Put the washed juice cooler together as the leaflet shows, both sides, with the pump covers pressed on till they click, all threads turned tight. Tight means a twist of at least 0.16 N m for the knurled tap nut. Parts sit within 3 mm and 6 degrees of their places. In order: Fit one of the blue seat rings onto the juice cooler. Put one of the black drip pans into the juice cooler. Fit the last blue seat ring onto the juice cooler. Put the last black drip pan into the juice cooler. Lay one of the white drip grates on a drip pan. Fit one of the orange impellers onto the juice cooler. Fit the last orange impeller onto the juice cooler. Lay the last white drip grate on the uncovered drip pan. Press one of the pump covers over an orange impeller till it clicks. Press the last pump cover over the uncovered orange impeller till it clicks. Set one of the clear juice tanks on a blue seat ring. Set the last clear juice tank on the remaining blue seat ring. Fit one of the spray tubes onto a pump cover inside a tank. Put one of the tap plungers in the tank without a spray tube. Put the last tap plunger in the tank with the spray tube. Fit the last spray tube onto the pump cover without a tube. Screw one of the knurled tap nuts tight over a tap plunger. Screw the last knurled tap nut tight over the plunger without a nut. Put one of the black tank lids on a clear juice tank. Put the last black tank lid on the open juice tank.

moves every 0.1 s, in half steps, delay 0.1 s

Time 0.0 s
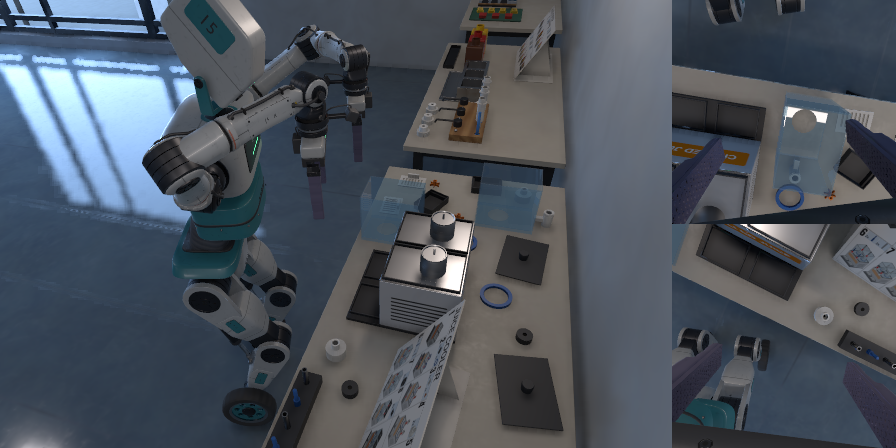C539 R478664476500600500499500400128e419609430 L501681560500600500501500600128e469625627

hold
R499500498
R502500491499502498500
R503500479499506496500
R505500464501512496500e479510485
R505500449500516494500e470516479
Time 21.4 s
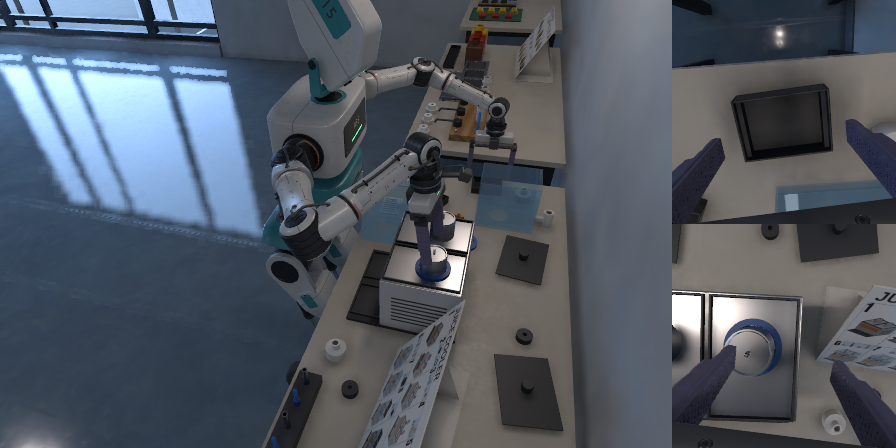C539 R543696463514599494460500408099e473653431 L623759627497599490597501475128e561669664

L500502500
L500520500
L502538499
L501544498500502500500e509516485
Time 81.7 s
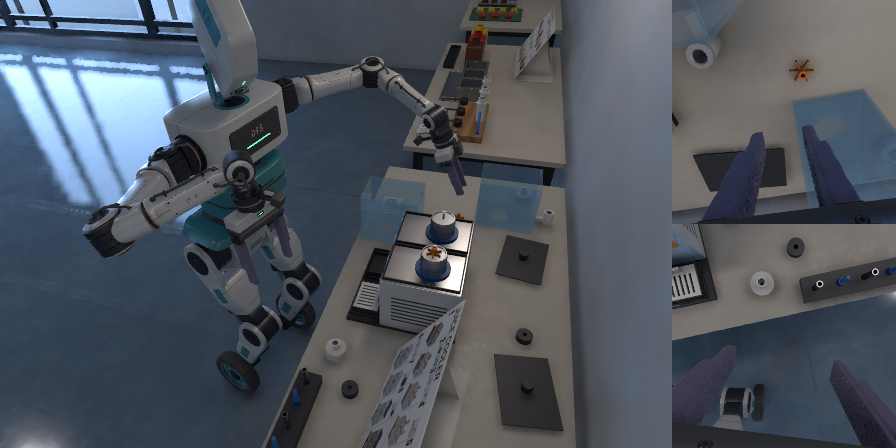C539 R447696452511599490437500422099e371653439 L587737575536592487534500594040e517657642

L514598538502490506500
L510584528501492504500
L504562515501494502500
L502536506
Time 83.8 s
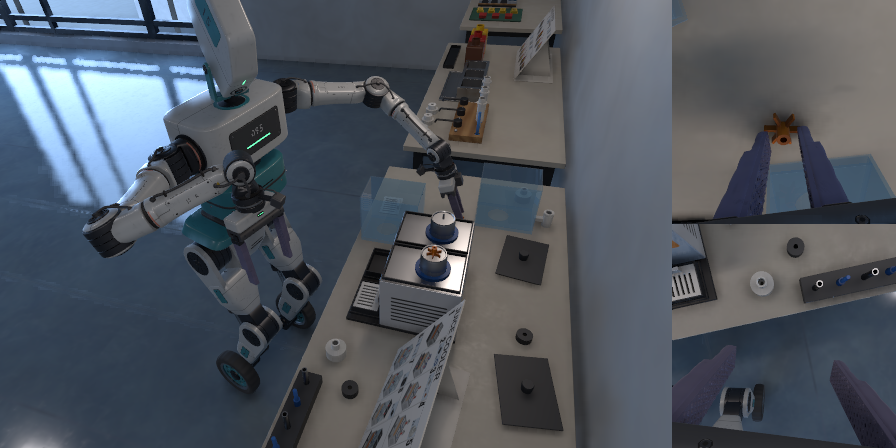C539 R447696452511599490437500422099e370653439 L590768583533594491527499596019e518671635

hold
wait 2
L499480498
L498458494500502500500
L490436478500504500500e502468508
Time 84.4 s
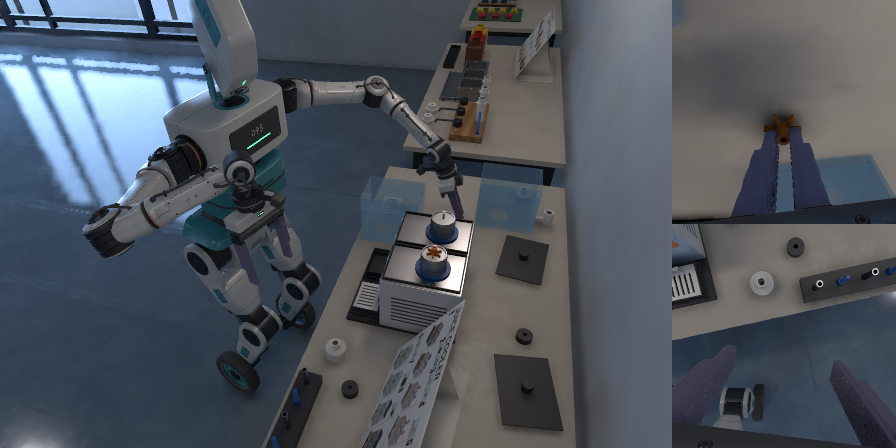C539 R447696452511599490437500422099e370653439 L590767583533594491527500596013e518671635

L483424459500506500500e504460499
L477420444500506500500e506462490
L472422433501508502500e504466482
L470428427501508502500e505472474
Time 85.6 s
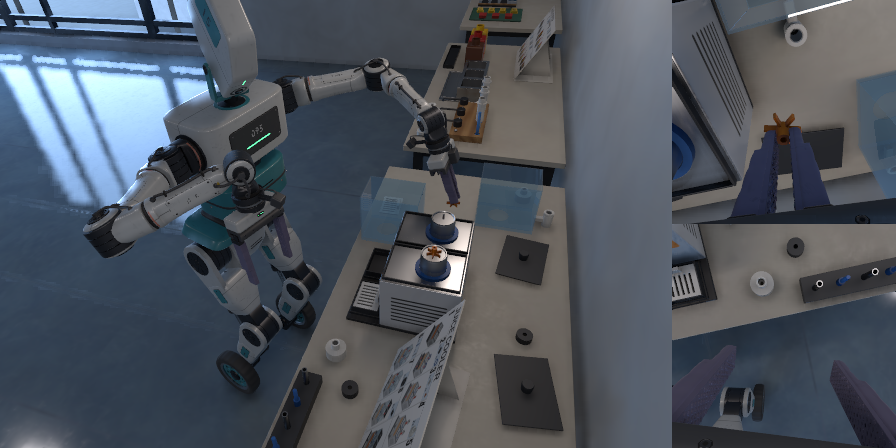C539 R447696452511599490437500422099e371653439 L573719541531594487541499591013e520649618

L469430423500506500500e487466437
L469430423500508500500e483462434
L469434423500508500500
L467448422500508500500
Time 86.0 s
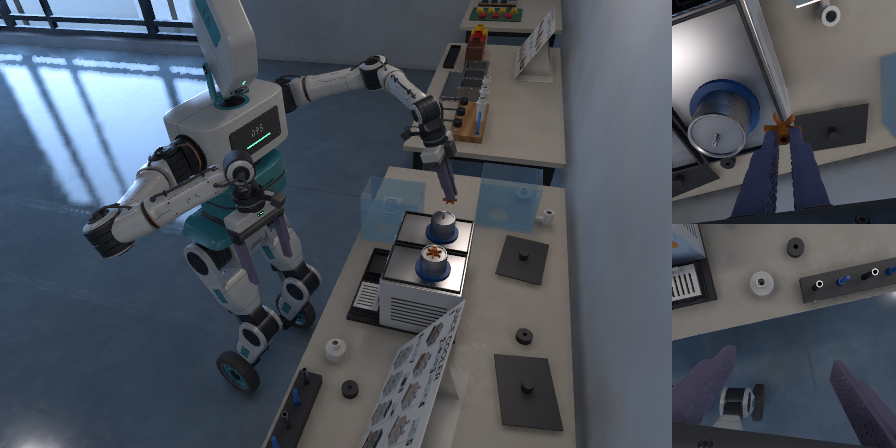C539 R447696452511599490437500422099e371653439 L566703524530594485546499589013e517642604

L469466423498506499500
L481500451498504499500
L493528481
L499524498500502500500
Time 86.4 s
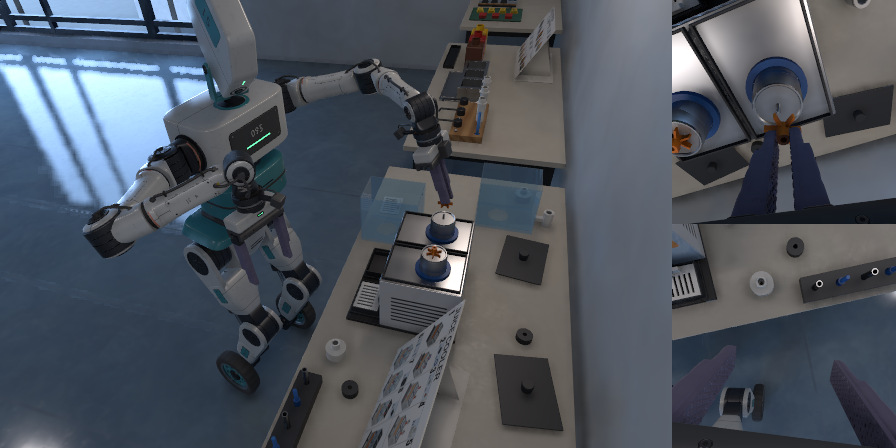C539 R447696452511599490437500422099e371653439 L559696509530594483550499587013e513640591

L502508501
L500500500
hold
L500502500
L500506500
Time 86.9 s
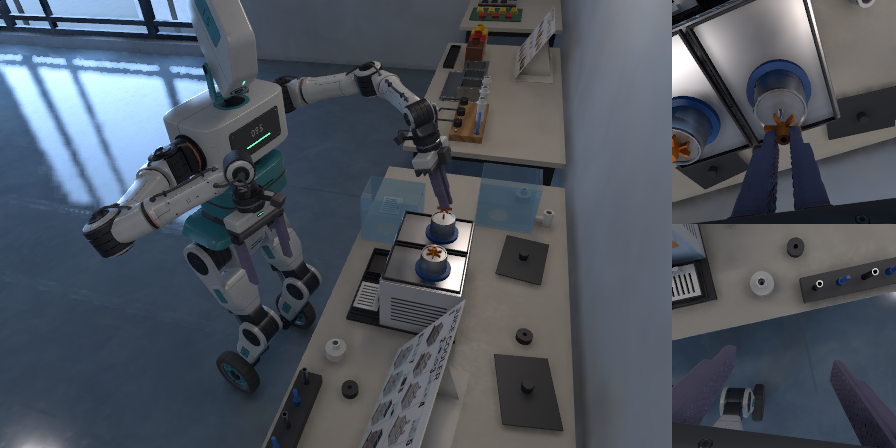C539 R447696452511599490437500422099e371653439 L559699509530594483551499586013e513642591

L498514499
L499518498
L500518500
L500518500
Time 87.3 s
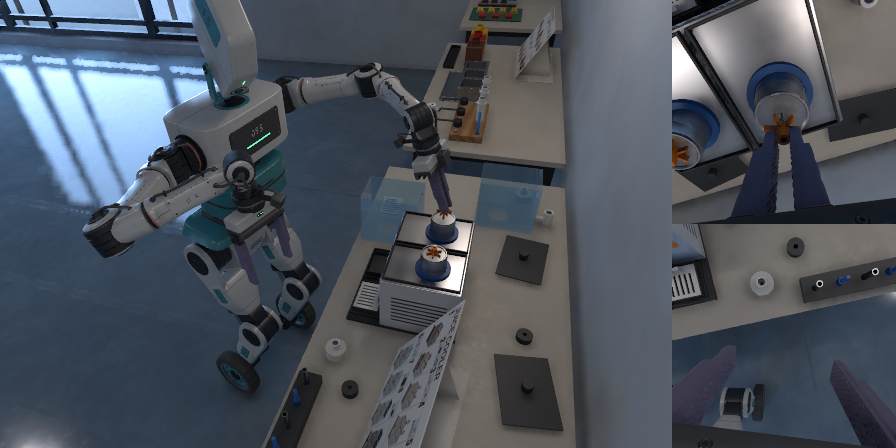C539 R447696452511599490437500422099e371653439 L559702509530594483551499586013e514643591

L500520500
L500520500
L500516500
L500508500
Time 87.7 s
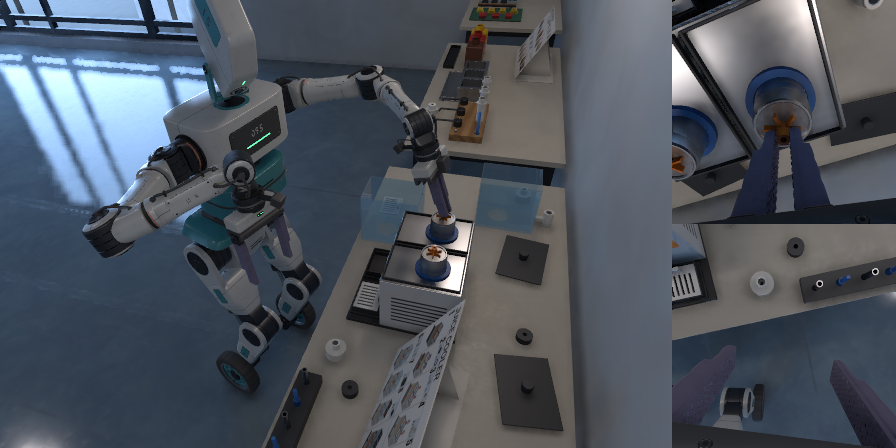C539 R447696452511599490437500422099e371653439 L559706509530594483551499586013e514645591

hold
hold
L500500500500500500513
hold
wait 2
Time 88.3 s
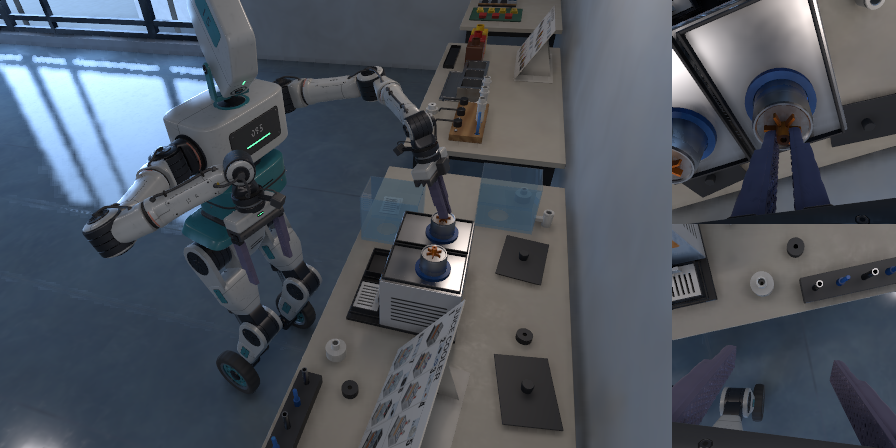C539 R447696452511599490437500422099e371653439 L559707509530594483551499586018e515645591

hold
hold
L500490500500500500540e497488497
L500472500500500500540
L500458500500500500521
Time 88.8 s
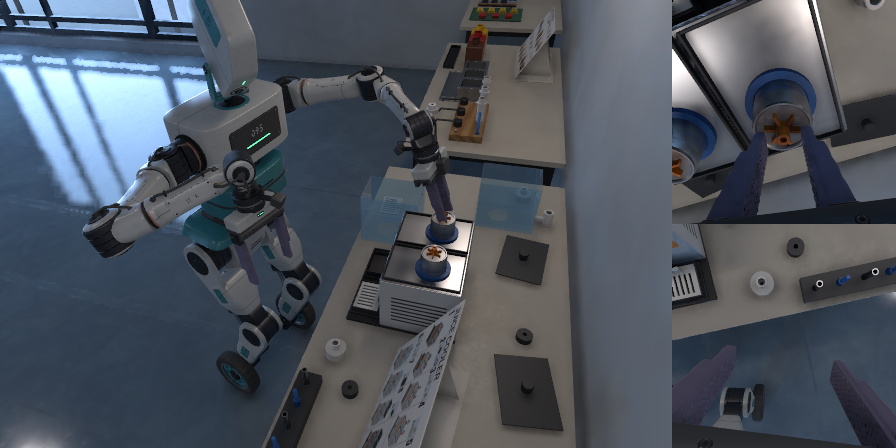C539 R447696452511599490437500422099e371653439 L559707509530594483551499586047e514644591

L500458500
L500466500
hold
hold
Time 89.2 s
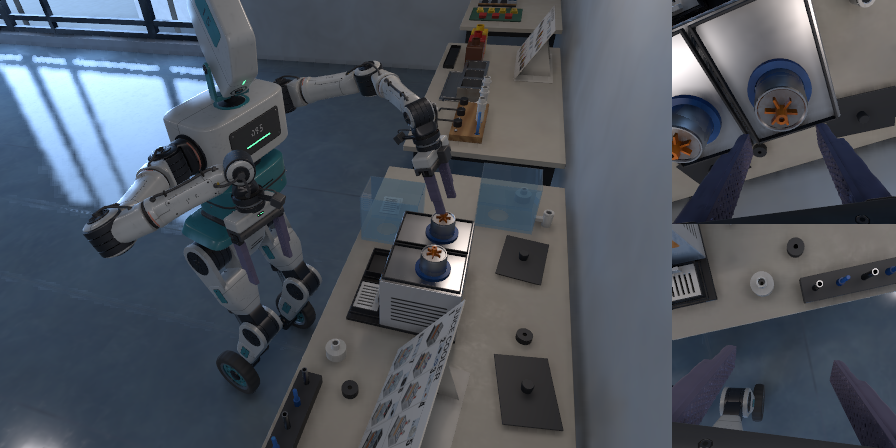C539 R447696452511599490437500422099e371653439 L559698509530594483551499586068e513641590

hold
L500500500
L500498500
R500490500e500488500 L500490500e498486501
R500474500e500472500 L500474500e500470500
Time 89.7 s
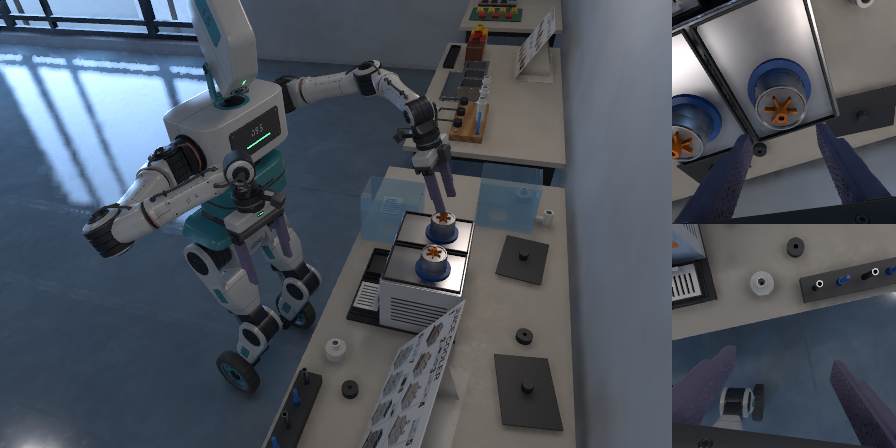C539 R447696452511599490437500422099e371653439 L559698509530594483551499586068e513641590

R500458500e500458500 L500458500e500458500
R500452500e500454500 L500452500e500456500
R500452500e502454499 L500450500e500456500
R500456500e500456500 L500456500e500456500
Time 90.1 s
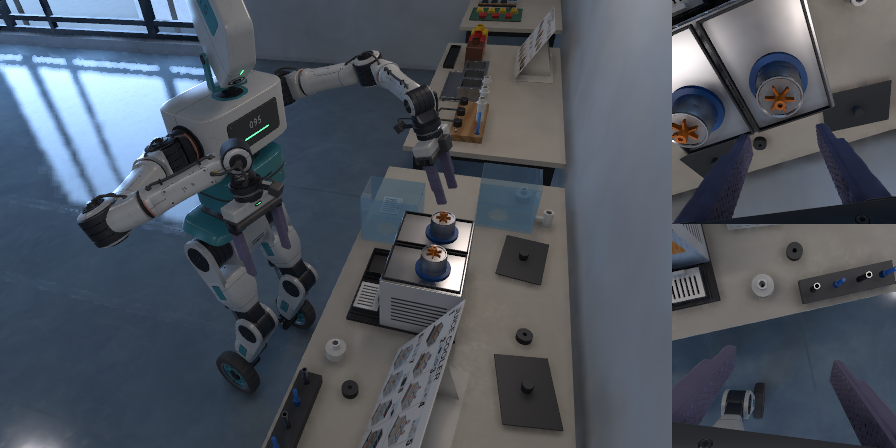C539 R447688452511599490437500422099e371645439 L559689509530594483551499586068e513632590

R500466500e498462501 L500468500e501462502
R500484500 L500484500e501480502
L500498500e500496500
hold
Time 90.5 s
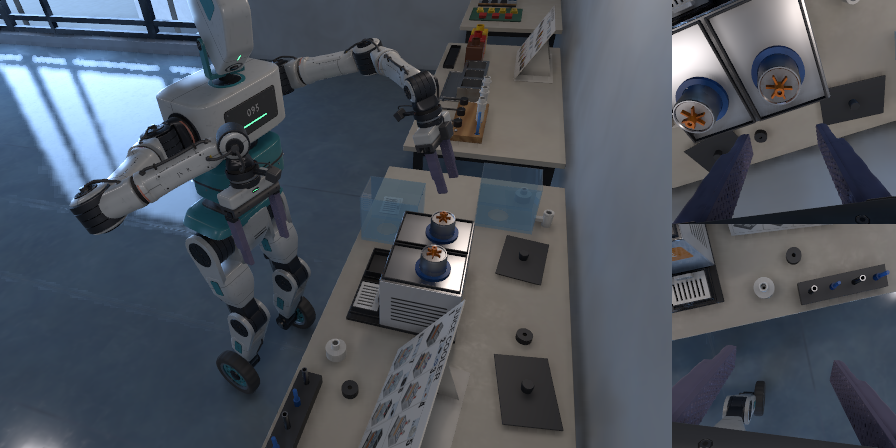C539 R447680452511599490437500422099e370637439 L559682509530594483551499586068e513625590

hold
hold
L496500509501506502500
L495504522503514505500
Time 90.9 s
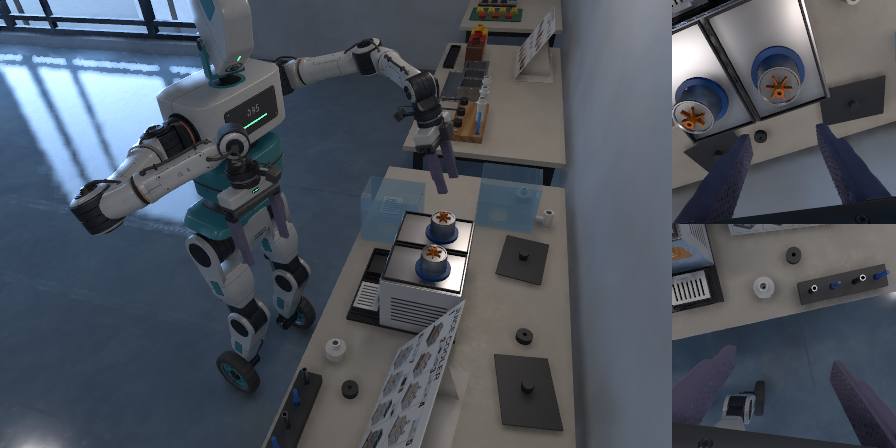C539 R447681452511599490437500422099e370637439 L559682509530594483551499586068e513625590

L491508536506522509500
L486512547507528511500
L483516552509530512500
L481516555511532511500
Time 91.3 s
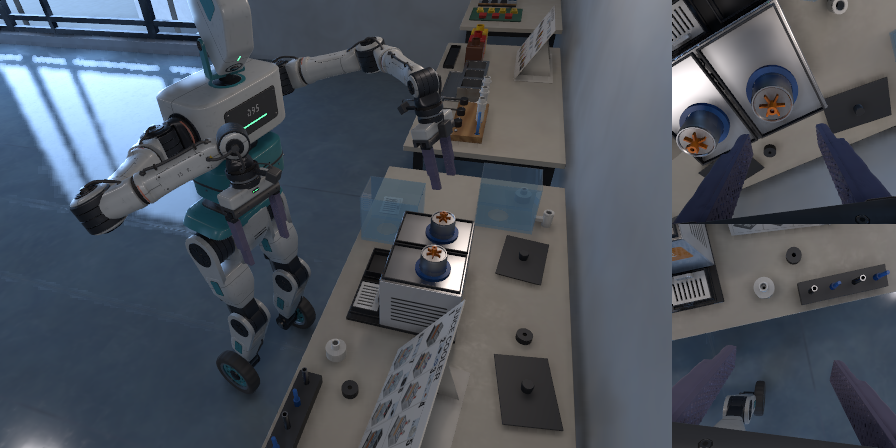C539 R447681452511599491437500422099e370637439 L557684516522596483564499577068e516626598

L479518555511534511500
L479518555513532511500
L479518553513532511500e505502526
L479518553515534509500
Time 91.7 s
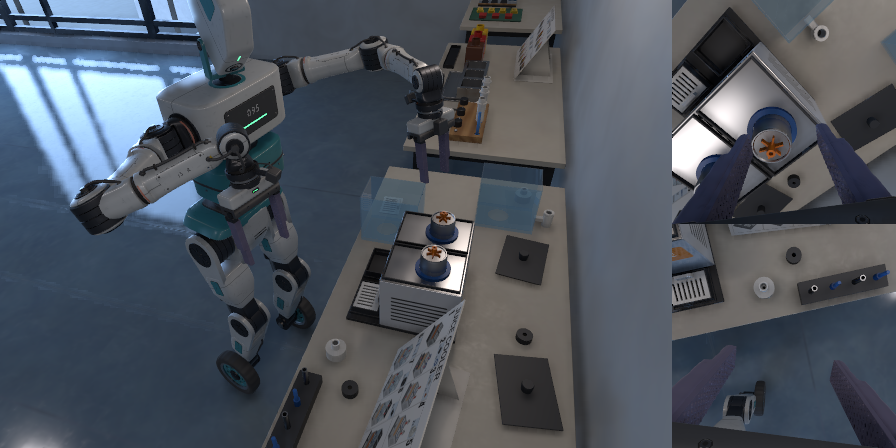C539 R447680452511599490437500422099e370637439 L553688528510599487581499559068e518629606

L479516555514534507500
L480518557514532507500
L480518557516532506500
L479518555516532506500
